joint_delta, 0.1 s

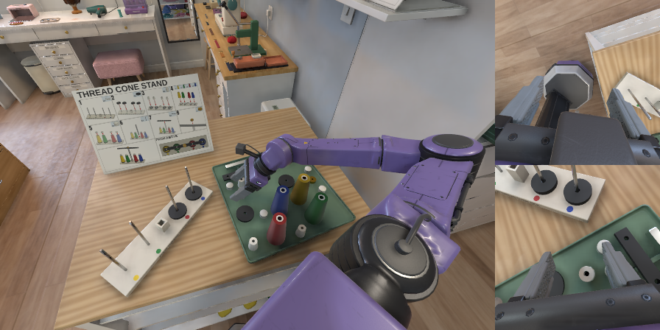R joints 95 96 64 123 90 43 -46, 449 -309 68, 42 49 -76, 76 -65 0, 68. L joints 136 67 55 119 74 109 -134, 427 278 228, 0 0 -100, 56 -83 0, 94. Torso joints 686. Base. Camera 108 -53 641, 50 -45 -74, -67 -74 0

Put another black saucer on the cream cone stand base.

R476548537403672646123500 L500499500500500500500500 B500500500
